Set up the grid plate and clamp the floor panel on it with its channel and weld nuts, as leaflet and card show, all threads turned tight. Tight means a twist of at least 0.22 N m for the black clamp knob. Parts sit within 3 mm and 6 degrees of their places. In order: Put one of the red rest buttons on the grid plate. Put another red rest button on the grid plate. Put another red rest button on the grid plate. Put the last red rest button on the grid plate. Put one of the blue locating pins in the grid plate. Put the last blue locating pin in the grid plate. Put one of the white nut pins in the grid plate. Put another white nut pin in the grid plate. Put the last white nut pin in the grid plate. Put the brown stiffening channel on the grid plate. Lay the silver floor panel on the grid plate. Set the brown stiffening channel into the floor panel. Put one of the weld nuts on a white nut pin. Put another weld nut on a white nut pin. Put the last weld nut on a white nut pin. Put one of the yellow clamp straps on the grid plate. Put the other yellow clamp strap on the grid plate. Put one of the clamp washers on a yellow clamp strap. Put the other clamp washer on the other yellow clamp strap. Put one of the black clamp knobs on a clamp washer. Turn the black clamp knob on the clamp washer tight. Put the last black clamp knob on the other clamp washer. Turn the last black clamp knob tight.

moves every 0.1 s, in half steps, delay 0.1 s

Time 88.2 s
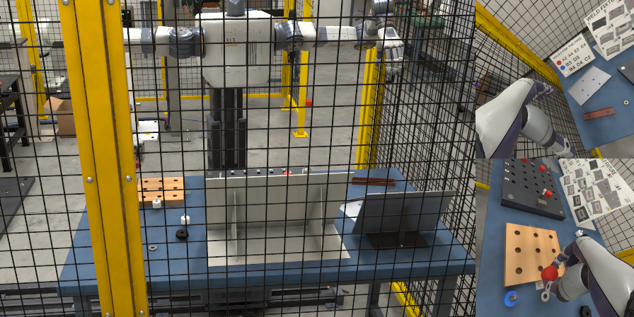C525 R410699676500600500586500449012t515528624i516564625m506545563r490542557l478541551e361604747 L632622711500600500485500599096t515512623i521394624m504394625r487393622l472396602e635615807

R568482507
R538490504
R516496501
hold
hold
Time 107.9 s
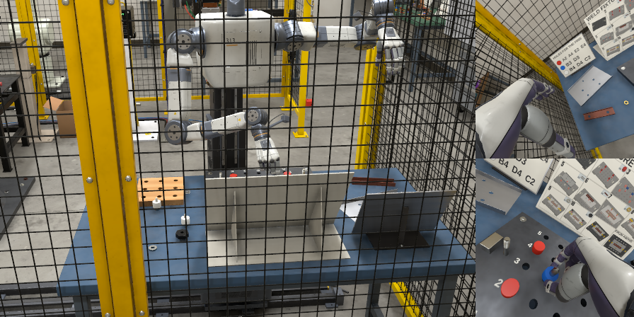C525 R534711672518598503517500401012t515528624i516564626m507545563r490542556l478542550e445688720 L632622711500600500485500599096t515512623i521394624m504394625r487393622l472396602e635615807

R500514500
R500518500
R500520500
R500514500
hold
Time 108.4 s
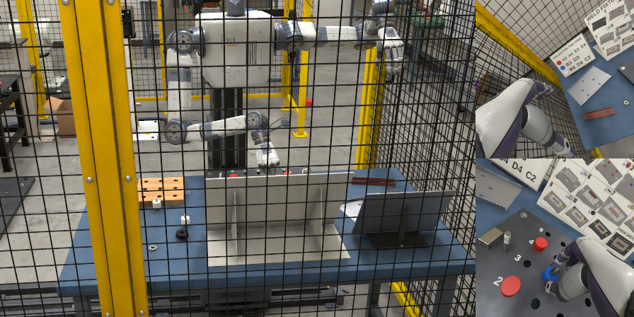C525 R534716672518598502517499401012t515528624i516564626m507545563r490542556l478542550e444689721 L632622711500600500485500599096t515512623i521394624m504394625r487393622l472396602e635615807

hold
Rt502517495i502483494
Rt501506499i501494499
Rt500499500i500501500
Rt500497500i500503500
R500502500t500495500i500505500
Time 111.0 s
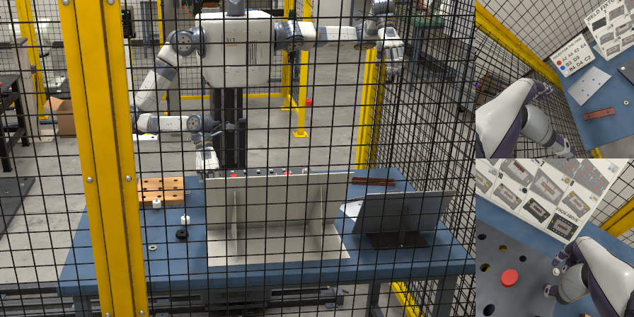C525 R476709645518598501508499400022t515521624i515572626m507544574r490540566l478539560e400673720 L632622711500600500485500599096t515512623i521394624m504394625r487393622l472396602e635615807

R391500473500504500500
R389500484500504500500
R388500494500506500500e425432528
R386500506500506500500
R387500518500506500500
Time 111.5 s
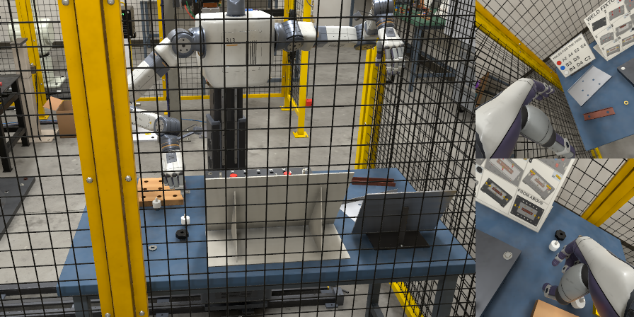C525 R450709641519598500504499400022t515521624i515572626m507544574r490540566l478539560e384661725 L632622711500600500485500599096t515512623i521394624m504394625r487393622l472396602e635615807

R391500528500506500500
R400498537500506500500
R410500543502504500500e454418546
R414500548502504500500e471454570
R413502556e487488597
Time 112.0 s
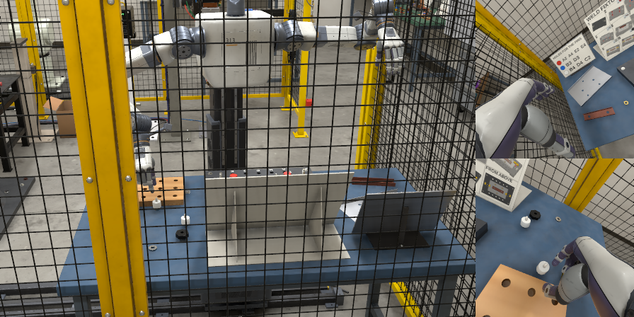C525 R422709651519598500499500400022t515521624i515572626m507544574r490540566l478539560e367637740 L632622711500600500485500599096t515512623i521394624m504394625r487393622l472396602e635615807

R409502565500504502500e495496608
R403500567500506502500e506502614
R405498565e520514611
R405500565500506500500e530520611
R405500567e537524602
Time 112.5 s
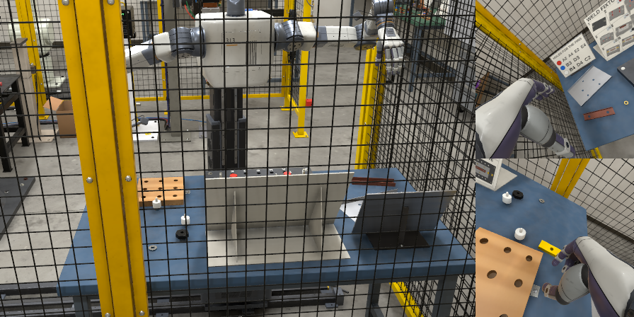C525 R401709666519598499496500400022t515521624i515572626m507544574r490540566l478539560e368637763 L632622711500600499485500599096t515512623i521394624m504394625r487393622l472396602e635615807

R407502569502504502500e543528592
R409500567502504502500e550536580
R411500565500504500500e555544565
R425502554500504500500e552546545
R448504537e539540524
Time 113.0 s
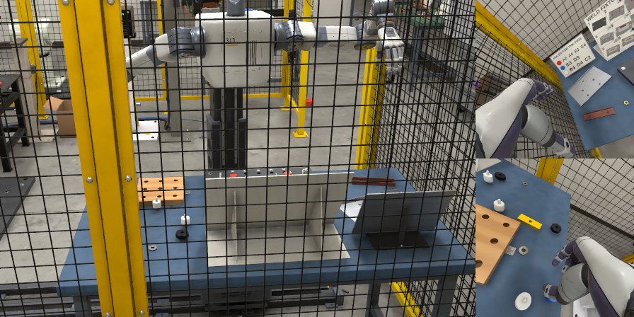C525 R376709684519598498491500400022t515521624i515572626m507544574r490540566l478539560e382648788 L632622711500600500485500599096t515512623i521394624m504394625r487393622l472396602e635615807

R471502519e524528509
hold
R498500500
hold
hold
R500508500e506512498
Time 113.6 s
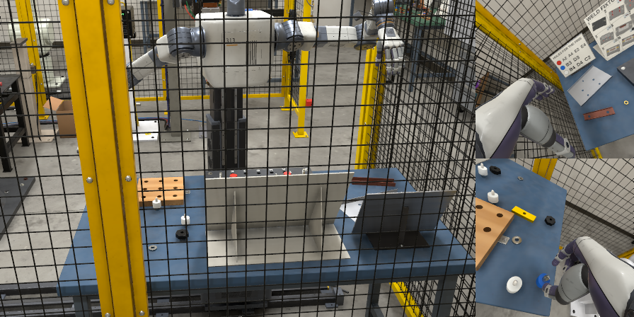C525 R372709687518598498491500400022t515521624i515572626m507544574r490540566l478539560e385651790 L632622711500600500485500599096t515512623i521394624m504394625r487393622l472396602e635615807

R500522500e520532493
R500536500e526538491
R502548498
R500548500
R500538500
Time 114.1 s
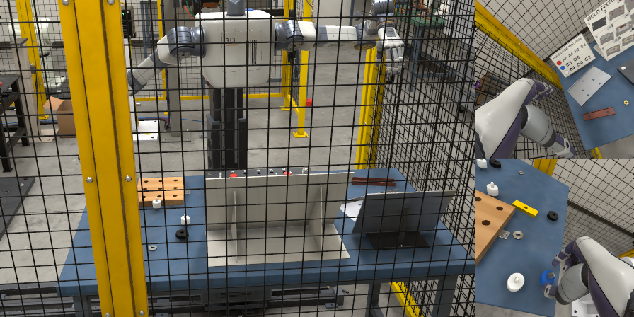C525 R372718686519598499491500400022t515521624i515572626m507544574r490540566l478539560e390659788 L632622711500600500485500599096t515512623i521394624m504394625r487393622l472396602e635614807

R500520500
hold
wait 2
R500500500
Rt500505500i500494499
hold
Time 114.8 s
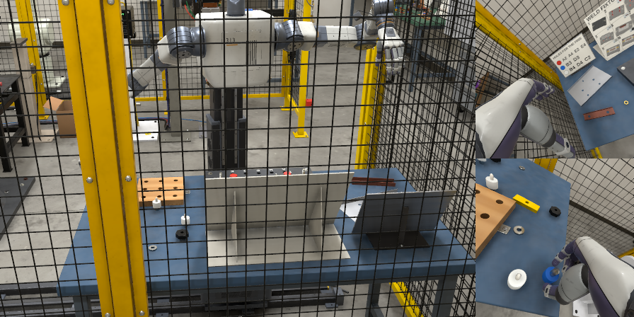C525 R372721687518598498491500400022t515521624i515572626m507544574r490540566l478539560e390659787 L632622711500600500485500599096t515512623i521394624m504394625r487393622l472396602e635614807

Ri500494500
Rt500504500i500496500
Rt500499500i500496500
Rt500501500i500499500
Rt501509498i501491498m500500499r500500499l501500499
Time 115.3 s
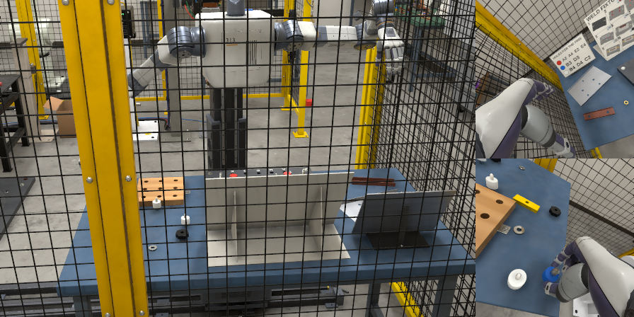C525 R372721687518598498491500400015t515525625i515565626m507544574r490540566l478539560e390659787 L632622711500600500485500599096t515512623i521394624m504394625r487393622l472396602e635614807

Rt501519495i502484495m500500497r500500497l501500497
R500496500t502523493i503478492
R502482498m500500497r500500497
R508468496t502523493i504478492m500500497r500500497l501500497
R522464491m500500497
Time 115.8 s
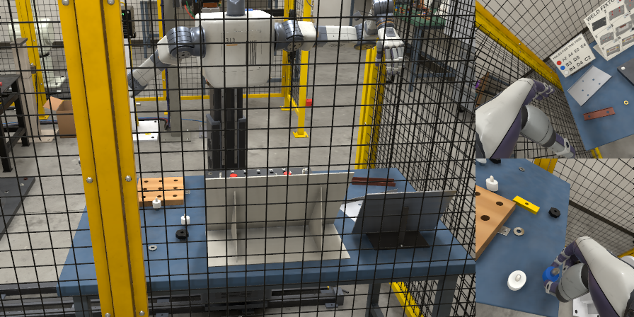C525 R373717686518598498491500400011t515527624i515564625m507544570r490540562l479539557e390658788 L632622711500600500485500599096t515512623i521394624m504394625r487393622l472396602e635614807

R537468486m500500497r500500497
R555476477500498500500t502522493m500500497r500501497l500500498
R569482471500496500500
R586482462500496498500m500500497r500501497l500500498
R598480457500496498500
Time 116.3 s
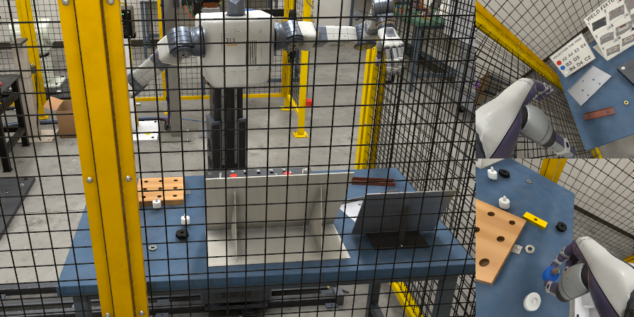C525 R388711680519598499493500400011t515528624i516564625m507544566r490541558l479540553e390660786 L632622711500600500485500599096t515512623i521394624m504394625r487393622l472396602e635614807

R604478455500496500500
R604478457500496500500m500501498r500501499l500501499
R606478459500496500500
R606480461500496500500
R606480465500496500500r499501499l500501499
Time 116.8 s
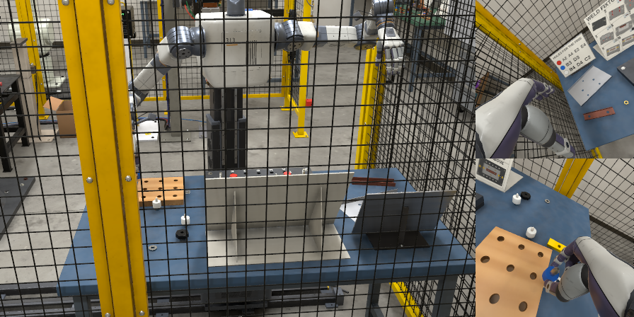C525 R415706669518598500496500400012t515528624i516564625m507545563r490542557l478541552e393669774 L632622711500600500485500599096t515512623i521394624m504394625r487393622l472396602e635614807

R607478471500496498500
R609478476500494498500
R611478480
R611478486500496500500
R612478490500496500500
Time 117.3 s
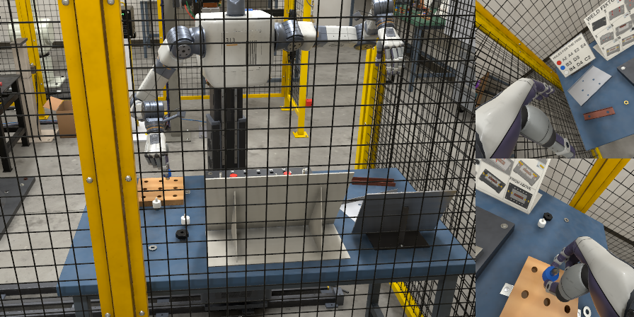C525 R443701663519598500500500400012t515528624i516564625m507545563r490542556l478541551e400679759 L632622711500600500485500599096t515512623i521394624m504394625r487393622l472396602e635614807

R612480496500496500500
R612478502500496498500
R611478508500494498500
R611478510
R611480514500496500500
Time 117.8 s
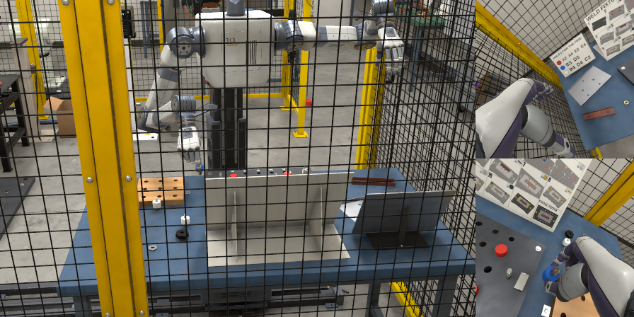C525 R471696664519598501503500400012t515528624i516564625m507545563r490542556l478541551e416687746 L632622711500600500485500599096t515512623i521394624m504394625r487393622l472396602e635614807

R611482516500496500500
R605488517500496500500
R603496517500496500500e560510463
R599512517502496500500e538502460
R589532516502496500500e516498461
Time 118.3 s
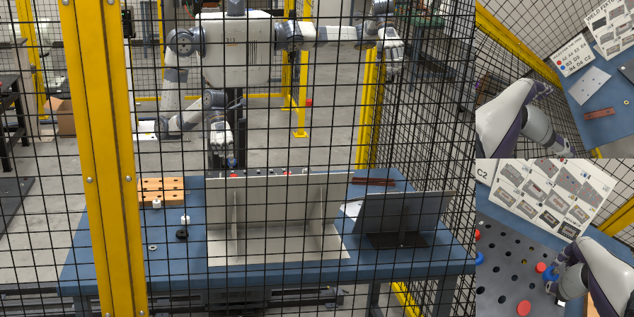C525 R497694668518598501506500400012t515528624i516564625m507545563r490542556l478541551e432691738 L632623711500600500485500599096t515512623i521394624m504394625r487393622l472396602e635614807

R567558511e503500488
R542576508500498498500e497504514
R518570505e491504524
R504550504e489502521
R498526500e493500510
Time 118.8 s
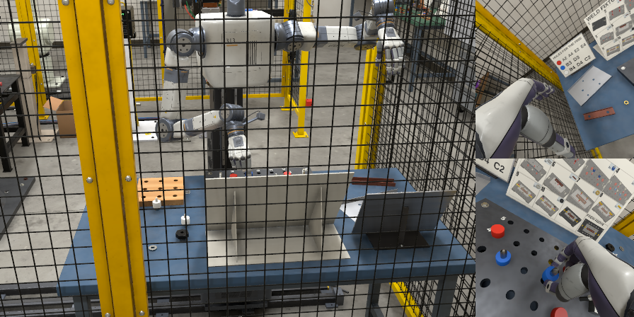C525 R509710670519598502508501400012t515528624i516564625m507545563r490542556l478541551e433691737 L632622711500600500485500599096t515512623i521394624m504394625r487393622l472396602e635615807

Re496498504
hold
hold
R498502502498500502500
R498506502
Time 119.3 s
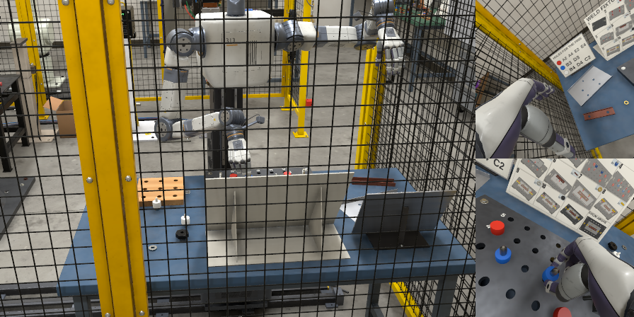C525 R509711670519598501508500400012t515528624i516564625m507545563r490542556l478541551e432691738 L632622711500600500485500599096t515512623i521394624m504394625r487393622l472396602e635614807

R500510500498500502500
R500514500
R500518500
R500522500
R500514500
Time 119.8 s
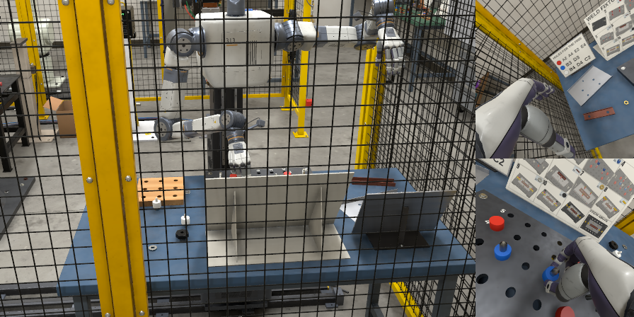C525 R509715670518598501508499400012t515528624i516564625m507545563r490542556l478541551e432691739 L632622711500600500485500599096t515512623i521394624m504394625r487393622l472396602e635614807

hold
Rt503522493r500501500
R500500500
Rt502517495i502483494
Rt500506499i500494499
